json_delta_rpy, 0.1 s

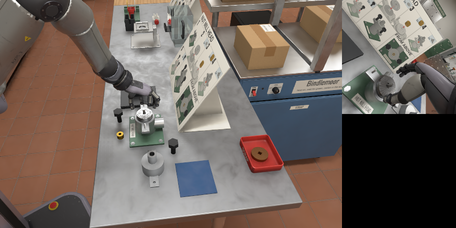R 482 -160 920, 0 0 -100, 89 -46 0, 59, tips 13 3 105, 20 75 105, 6 75 105, -8 34 53. Base. Camera 171 -750 1491, 43 60 -68, 81 -59 -1

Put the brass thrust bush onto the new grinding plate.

{"arm": {"position": {"x": -12.1, "y": 3.4, "z": 6.4}, "rotation": {"roll": 0.0, "pitch": 0.0, "yaw": -2.5}, "grip": 0.56, "thumb": {"thumb_x": 0.0, "thumb_y": 3.9, "thumb_z": 0.0}, "index": {"index_x": 0.0, "index_y": -1.5, "index_z": 0.0}, "middle": {"middle_x": 0.0, "middle_y": -1.2, "middle_z": 0.0}}}
